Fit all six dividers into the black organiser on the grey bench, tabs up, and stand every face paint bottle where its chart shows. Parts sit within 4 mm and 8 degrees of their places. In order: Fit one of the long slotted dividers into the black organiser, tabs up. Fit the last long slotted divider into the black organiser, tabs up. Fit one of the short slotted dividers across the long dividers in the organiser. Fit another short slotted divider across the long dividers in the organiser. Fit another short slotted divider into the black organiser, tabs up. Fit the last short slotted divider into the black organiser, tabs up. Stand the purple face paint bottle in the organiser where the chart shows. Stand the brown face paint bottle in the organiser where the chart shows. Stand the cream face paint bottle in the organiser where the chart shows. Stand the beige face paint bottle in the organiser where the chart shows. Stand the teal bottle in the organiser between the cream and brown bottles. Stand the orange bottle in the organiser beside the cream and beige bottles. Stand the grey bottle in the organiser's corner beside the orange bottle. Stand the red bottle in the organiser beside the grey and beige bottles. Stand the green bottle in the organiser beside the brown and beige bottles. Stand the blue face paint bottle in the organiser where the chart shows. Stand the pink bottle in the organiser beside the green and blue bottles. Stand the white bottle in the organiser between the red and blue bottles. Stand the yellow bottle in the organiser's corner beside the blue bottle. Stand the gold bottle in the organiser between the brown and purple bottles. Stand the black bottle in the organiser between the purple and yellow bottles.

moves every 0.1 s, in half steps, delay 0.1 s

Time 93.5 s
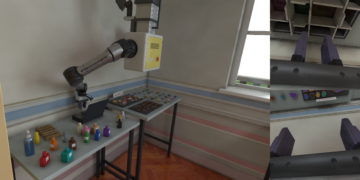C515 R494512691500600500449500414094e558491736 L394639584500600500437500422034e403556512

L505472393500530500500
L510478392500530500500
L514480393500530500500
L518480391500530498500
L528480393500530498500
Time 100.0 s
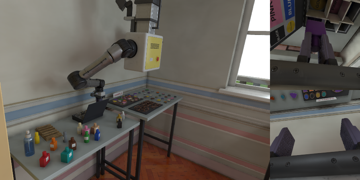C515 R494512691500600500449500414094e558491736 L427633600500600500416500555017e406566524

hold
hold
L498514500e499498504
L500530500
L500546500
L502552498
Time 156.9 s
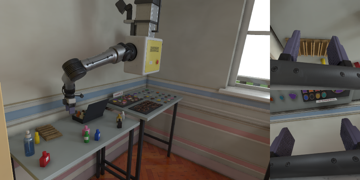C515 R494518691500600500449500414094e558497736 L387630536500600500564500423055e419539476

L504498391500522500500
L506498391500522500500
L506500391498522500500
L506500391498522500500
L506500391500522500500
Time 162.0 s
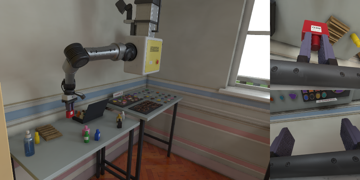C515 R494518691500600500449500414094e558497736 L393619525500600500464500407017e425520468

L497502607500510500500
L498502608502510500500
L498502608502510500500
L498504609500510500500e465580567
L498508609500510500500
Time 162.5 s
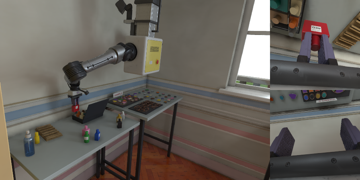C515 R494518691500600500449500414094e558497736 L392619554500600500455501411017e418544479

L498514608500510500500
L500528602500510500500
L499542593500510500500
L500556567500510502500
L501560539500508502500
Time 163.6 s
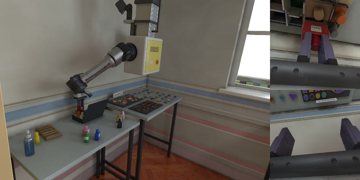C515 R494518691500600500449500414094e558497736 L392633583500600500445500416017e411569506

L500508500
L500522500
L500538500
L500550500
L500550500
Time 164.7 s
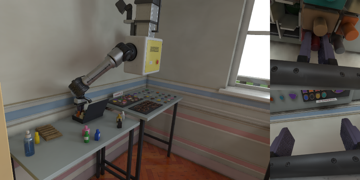C515 R494518691500600500449500414094e558497736 L392646583500600500444500417017e414574509

hold
hold
hold
L500496500
L500476500
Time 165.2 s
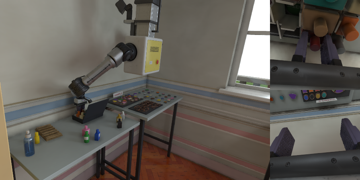C515 R494518691500600500449500414094e558497736 L392646583500600500444500417028e414574509

L498456500
L498464500
hold
L500498500
L500500500
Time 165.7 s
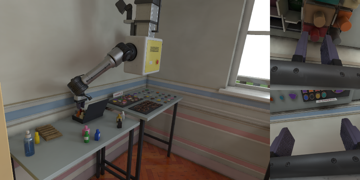C515 R494518691500600500449500414094e558497736 L392640583500600500445500417028e413571508

L498496498500502500527
L501480484500510500500
L502462466500522500500
L503460442500530500500
L508470426500536500500
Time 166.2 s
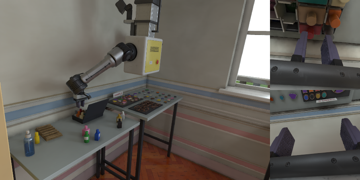C515 R494518691500600500449500414094e558497736 L392634579500600500436500423034e412568504

L511480417500538500500
L514484415500538500500
L516488413500536498500
L518492414500536498500
L522494415500536500500
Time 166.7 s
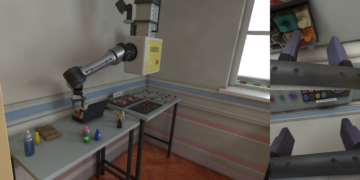C515 R494518691500600500449500414094e558497736 L396629557500600500414500449055e416553486

L525494417500538500500
L531496418500538500500
L535498419500536500500
L539500420500536500500
L539502422500538500500
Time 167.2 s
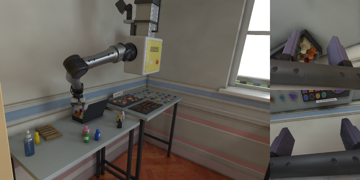C515 R494518691500600500449500414094e558497736 L403628535500600500402500481055e422535473

L542502424500538500500
L546504427500536500500
L548506427500536500500
L550508428500536500500
L550510428498538500500
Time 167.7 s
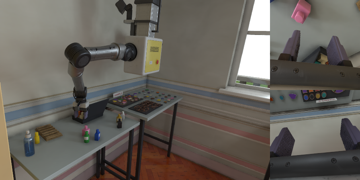C515 R494518691500600500449500414094e558497736 L415629515500600500401500515055e427520467

L550514430498538500500
L549522432500536500500
L546528435500534500500
L538538450500532500500
L524542468500526500500
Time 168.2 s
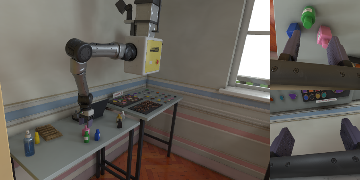C515 R494518691500600500449500414094e558497736 L428635497500600500412500547055e429513465

L513528484500516500500
L503510494
hold
hold
L498522502500500500460
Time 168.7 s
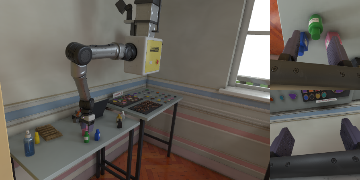C515 R494518691500600500449500414094e558497736 L430640494500600500417500555055e429517465

L496540501500500500460
L498540502500500500460
L500528500
L500514500500500500460
L500504500500500500461
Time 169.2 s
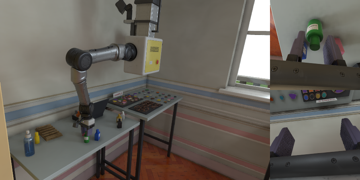C515 R494518691500600500449500414094e558497736 L430648494500600500417500555035e429524466

hold
hold
hold
hold
L493466503
L486434512
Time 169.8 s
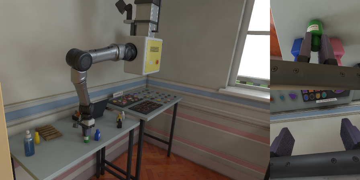C515 R494518691500600500449500414094e558497736 L430648495500600500417500555017e429525466

L469416525
L456418541
L447428557
L441440566e502484500
L439452578
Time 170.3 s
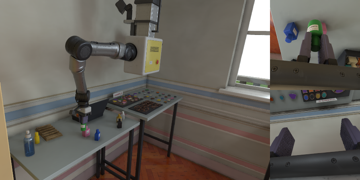C515 R494518691500600500449500414094e558497736 L421629503500600500417500555017e429510466

L442462585
L450474593
L456480598
L463488603
L470494606
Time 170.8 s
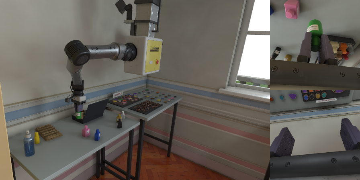C515 R494518691500600500449500414094e558497736 L407619525500600500417500555017e426519467

L480502608
L486506609
L492508610
L498508611e466590573
L506510611
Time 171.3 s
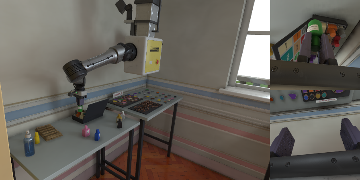C515 R494518691500600500449500414094e558497736 L402619554500600500417500555017e418545479

L511514608
L517522605
L518530599
L516542578
L513548551
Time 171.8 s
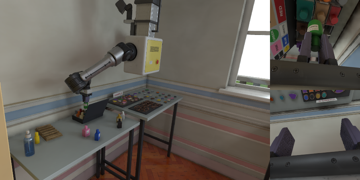C515 R494518691500600500449500414094e558497736 L405624582500600500417500555017e412566502

L508536522
hold
hold
hold
hold
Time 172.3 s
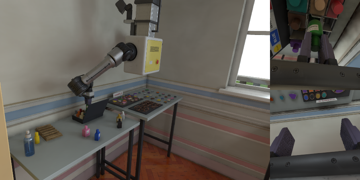C515 R494518691500600500449500414094e558497736 L406631589500600500417500555017e413572508

hold
L500516500
L500536500
L502556500
L500562500
L500552500
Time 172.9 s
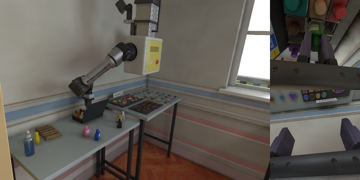C515 R494518691500600500449500414094e558497736 L406638589500600500417500555017e414574509

L500534500
L500516500
hold
hold
L500500500500500500511
hold
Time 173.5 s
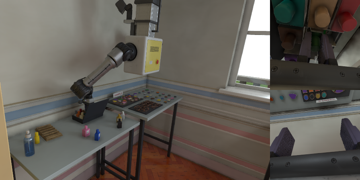C515 R494518691500600500449500414094e558497736 L406646589500600500417500555017e416577511

hold
hold
hold
hold
L500488500
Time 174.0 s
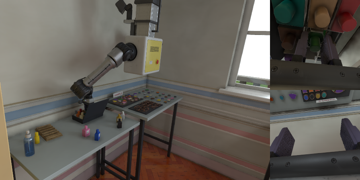C515 R494518691500600500449500414094e558497736 L406646589500600500417500555028e416577511

L500462500
L500456500
L498476500
hold
L500500500
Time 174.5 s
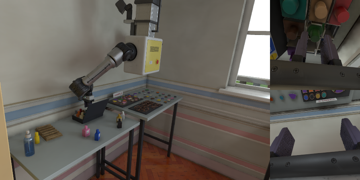C515 R494518691500600500449500414094e558497736 L406640589500600500417500555028e415574510

hold
L496488487500498500527
L490466466500492498500
L481454436500488500500
L476460410500488500500
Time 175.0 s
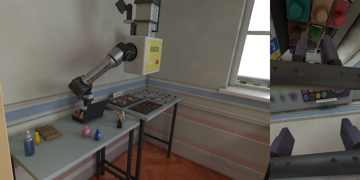C515 R494518691500600500449500414094e558497736 L405635584500600500415500552028e414572506

L475470396500488500500
L478478390500486500500
L481482391500486500500
L488486388500486500500
L506488389500486500500
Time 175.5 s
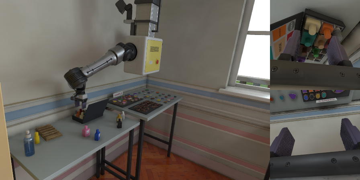C515 R494518691500600500449500414094e558497736 L399628557500600500409500542055e418554485

L529490396498486500500
L557496409498486498500
L578502421500486498500
L589508427500486500500
L590510429500486500500
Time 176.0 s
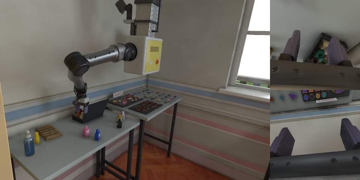C515 R494518691500600500449500414094e558497736 L412627532500600500404500529055e425531470

L590514431500486500500
L588518429500486500500
L586522428500486500500
L584528430500486498500
L575538437500486498500
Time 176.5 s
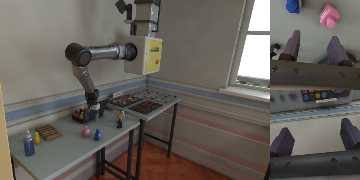C515 R494518691500600500449500414094e558497736 L435631513500600500401500517055e428519466

L558548452500488500500
L536540470500492500500
L514520488
hold
L498500500
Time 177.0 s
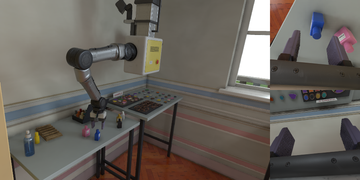C515 R494518691500600500449500414094e558497736 L446640504500600501400500510055e430523465

hold
L498512500498498500460
L494532501498496500460
L493542503500496500460
L498534502500498500460
L500520500500500500460
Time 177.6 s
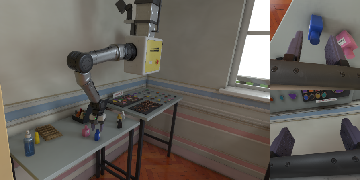C515 R494518691500600500449500414094e558497736 L445645504500600500400500507042e430528466

L500508500500500500467
hold
hold
hold
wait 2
L495468505500504500500
